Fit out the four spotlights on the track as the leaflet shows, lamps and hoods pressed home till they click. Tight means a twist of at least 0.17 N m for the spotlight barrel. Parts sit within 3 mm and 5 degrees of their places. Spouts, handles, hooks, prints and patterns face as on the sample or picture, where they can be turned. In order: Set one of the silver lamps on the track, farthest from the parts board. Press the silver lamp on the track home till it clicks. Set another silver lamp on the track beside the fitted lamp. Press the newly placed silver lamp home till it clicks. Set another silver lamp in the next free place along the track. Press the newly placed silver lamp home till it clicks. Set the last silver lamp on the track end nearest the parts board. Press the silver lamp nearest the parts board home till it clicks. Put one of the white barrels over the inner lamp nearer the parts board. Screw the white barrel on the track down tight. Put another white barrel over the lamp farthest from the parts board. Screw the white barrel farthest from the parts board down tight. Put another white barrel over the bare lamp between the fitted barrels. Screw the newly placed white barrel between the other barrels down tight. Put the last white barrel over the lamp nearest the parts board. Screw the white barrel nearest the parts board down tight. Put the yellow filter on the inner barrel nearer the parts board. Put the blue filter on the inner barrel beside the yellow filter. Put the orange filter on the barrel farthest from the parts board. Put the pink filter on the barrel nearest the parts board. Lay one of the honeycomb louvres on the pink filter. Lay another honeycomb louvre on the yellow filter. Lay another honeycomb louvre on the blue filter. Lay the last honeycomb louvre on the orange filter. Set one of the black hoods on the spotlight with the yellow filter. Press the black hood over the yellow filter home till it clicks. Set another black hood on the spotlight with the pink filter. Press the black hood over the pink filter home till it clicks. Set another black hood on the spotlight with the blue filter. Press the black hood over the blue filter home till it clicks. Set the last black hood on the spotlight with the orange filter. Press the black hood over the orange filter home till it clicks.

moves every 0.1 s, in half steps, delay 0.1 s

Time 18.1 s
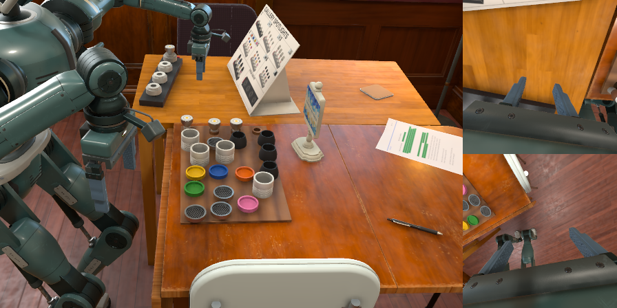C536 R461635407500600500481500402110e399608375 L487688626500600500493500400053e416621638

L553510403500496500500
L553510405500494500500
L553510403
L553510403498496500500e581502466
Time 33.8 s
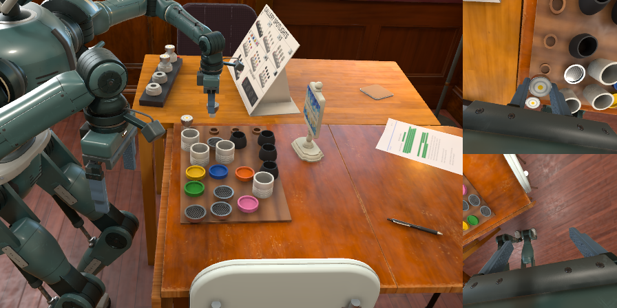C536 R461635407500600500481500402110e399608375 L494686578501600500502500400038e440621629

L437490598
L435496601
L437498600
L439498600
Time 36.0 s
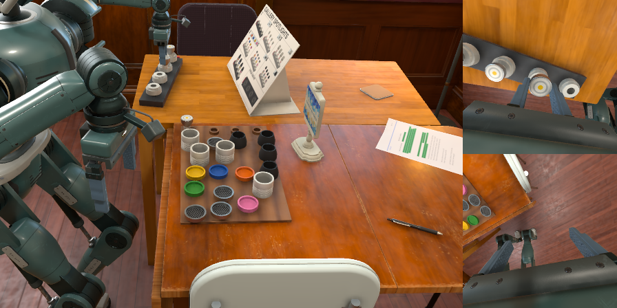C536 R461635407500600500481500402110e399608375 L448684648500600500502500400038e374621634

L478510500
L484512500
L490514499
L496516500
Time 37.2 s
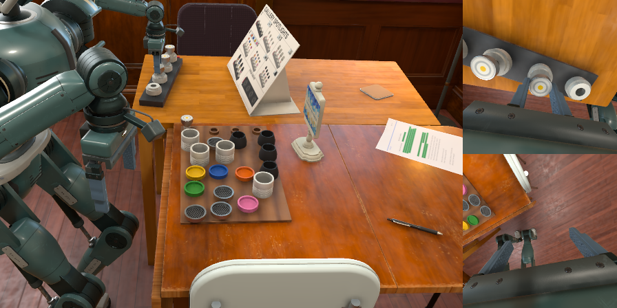C536 R461635407500600500481500402110e399608375 L443693648500600500502500400038e372621633

hold
L500500500500500500510
L500496500e502506500
L500480500e496504498
L502466500e496500498
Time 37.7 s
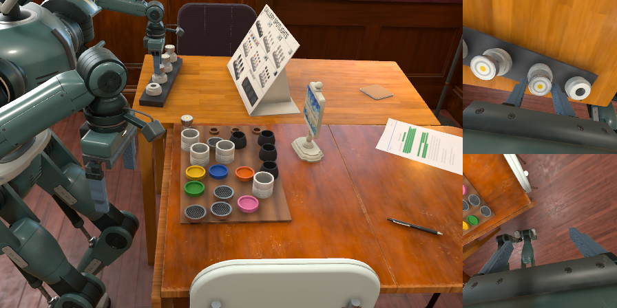C536 R461635407500600500481500402110e399608375 L443692648500600500502500400048e372622633

L502468498
L502482500500500500475
L500494500
L500500500
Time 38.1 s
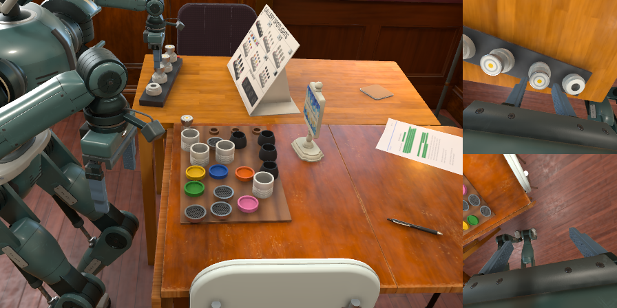C536 R461635407500600500480500402110e399608375 L444687648501600500502500400043e371621633

L500504500
L500508500
L500512500
L500512500
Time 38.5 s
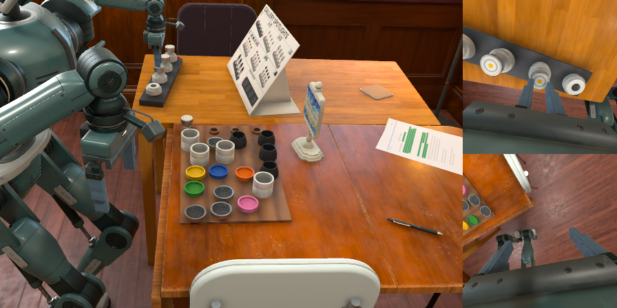C536 R461635407500600500481500402110e399608375 L444688648501600500502500400023e371621633

L500508500
hold
hold
hold
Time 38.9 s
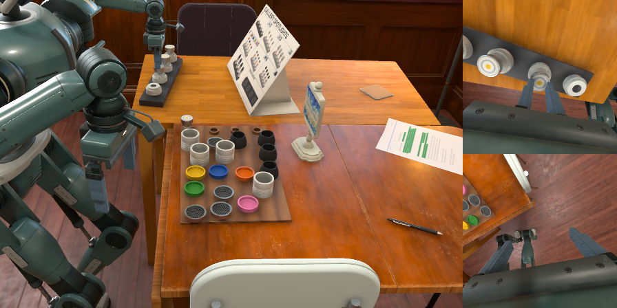C536 R460635407500600500481500402110e399608375 L444689648501600500502500400023e371621633

L500506500
L500508500
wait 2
L500518502
L500528502
L500534502
L500540502
L500542502
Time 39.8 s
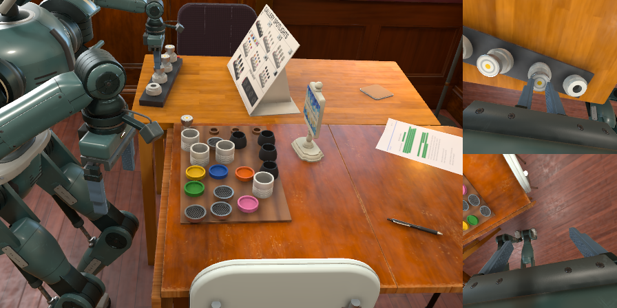C536 R460636407500600500481500402110e399608375 L443689648501600501502501400023e372621633

L500540502
L500526502
L500512502
L500508500
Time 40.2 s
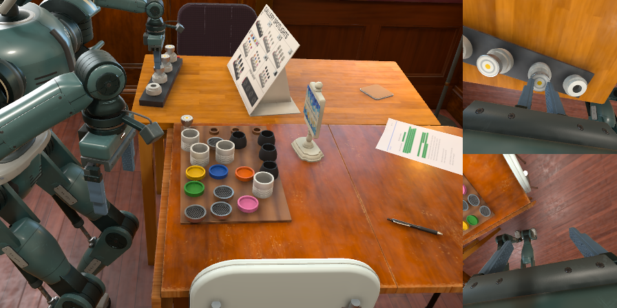C536 R460636407500600500480500402110e399608375 L444689648500600500502500400023e372621633

L502508500500500500500e500504500
Le500506500
hold
hold
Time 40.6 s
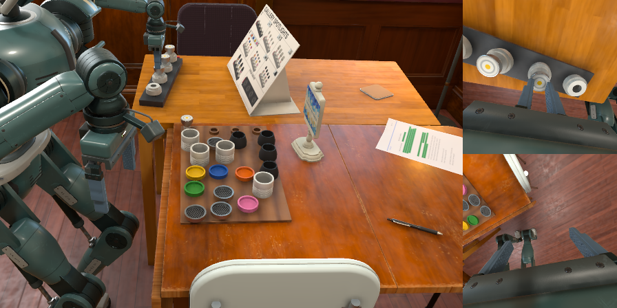C536 R460635407500600500480500402110e399608375 L444689648500600500502500400023e372621633

L502492498
L505474491500500500530
L515466466
L526470435
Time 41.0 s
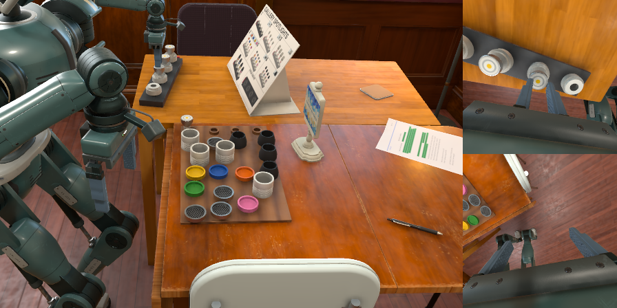C536 R461635408500600500481500402110e399608375 L445685645500600500502500400035e372620633

L538488412e527500513
L543502403e539506512
L543510399e550504517
L542512397e560502516
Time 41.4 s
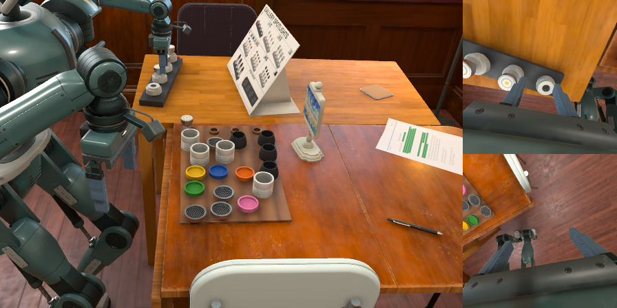C536 R461635407500600500481500402110e399608375 L453684626500600500502500400053e380621636

L542516397e570502515
L543518399e582502514
L545518399e591504511
L543518399
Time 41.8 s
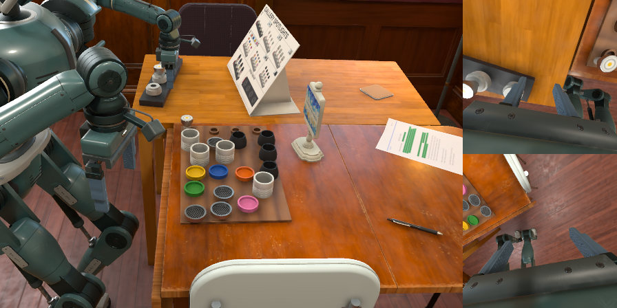C536 R461635407500600500481500402110e399608375 L462687605500600501502501400053e397621639

L541518400
L541516400498500498500
L541516404
L538516412
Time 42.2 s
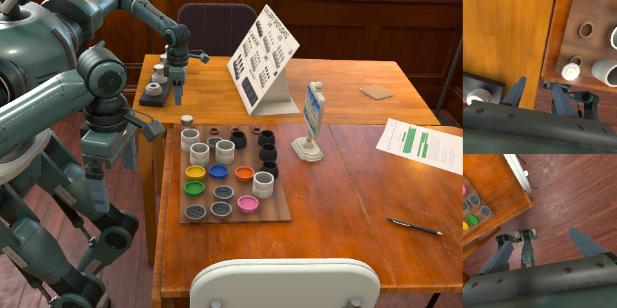C536 R461635407500600500480500402110e399608375 L471691584500600501502501400053e420621637

L528512433
L518508454
L510504477
hold
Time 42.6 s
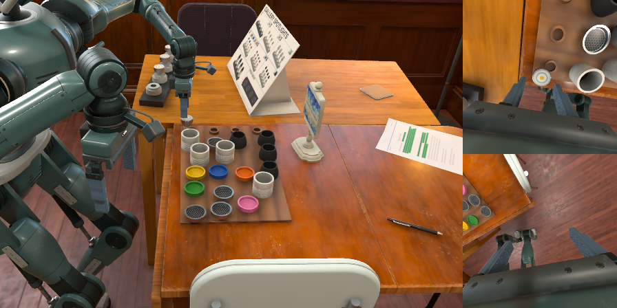C536 R461635407500600500481500402110e399608375 L475693574500600501502501400053e433622633

hold
hold
hold
L500518500
L500534502498500502500
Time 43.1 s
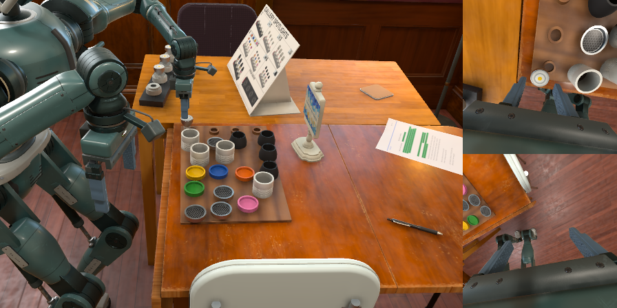C536 R461635407500600500481500402110e399608375 L475694574500600500502500400053e433622633

L500544502
L500540502
L500524500
L500508500
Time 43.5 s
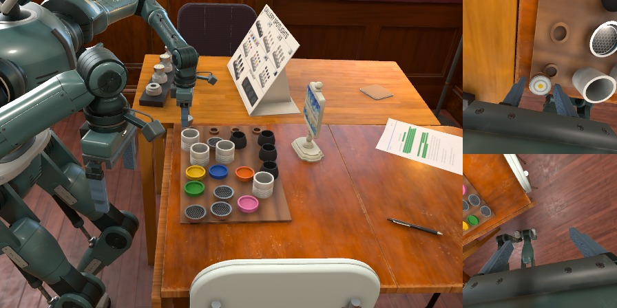C536 R461635407500600500481500402110e399608375 L475702574499600500502500400053e434624632

hold
hold
L500500500500500500460
L500500500500500500460
L500500500500500500460
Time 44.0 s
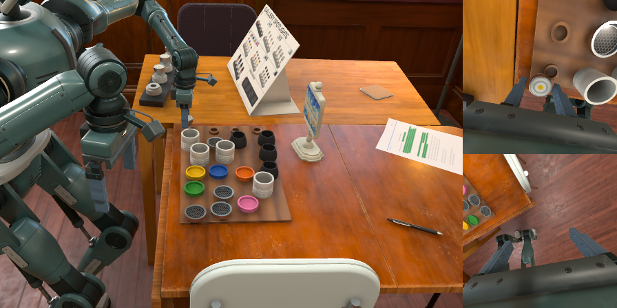C536 R461635407500600500480500402110e399608375 L475702574499600500502500400041e434624632

L500500500500500500460
L500500500500500500490
L500500500500500500490
L500490500500500500490
L500470500502500498500
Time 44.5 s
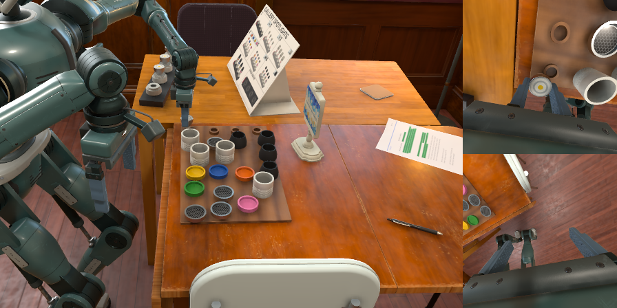C536 R461635407500600500480500402110e399608375 L475701574499600500502500400038e434624632

L495450511
L485436528
L471442553
L455462579
